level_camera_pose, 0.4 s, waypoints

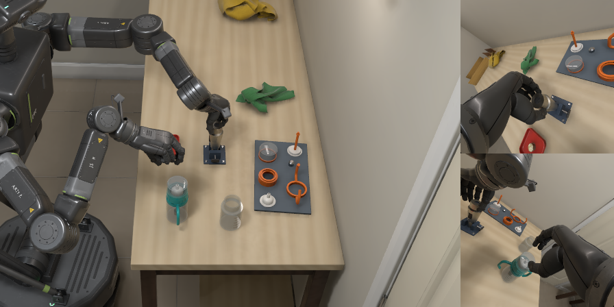R -79 1290 1186, 30 95 0, 95 -30 0, 35, tips 15 22 124, 24 72 126, 6 72 125, -10 40 66, -22 39 60. L 55 1376 1414, 0 100 1, -59 1 -81, 33, tips 15 -20 124, 21 -69 125, 4 -68 125, -13 -67 122, -28 -69 109. Base. Camera 2356, 5 73 69, 100 -7 0
R480823546530595500595470500035t500500500i500500500m500500500r500500500l500500500 L514844604500600501441501419033t500500500i500500500m500500500r500500500l500500500 B500500500

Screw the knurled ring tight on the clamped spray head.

R480822547m500501500r500500499 L514844604500600500414500449014t501484497i499507498m500503499r500503500l500503500
